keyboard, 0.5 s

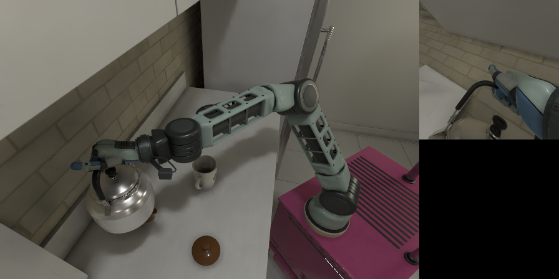R -265 369 289, -72 59 -36, -62 -78 -3, 0, tips 46 84 65, 19 33 49, 5 34 44, -10 32 39, -23 30 41. Camera 700, -2 68 73, 100 3 0

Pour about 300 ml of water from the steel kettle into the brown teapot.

> d62 r42 w86 i1 e5 index 0 1 -1
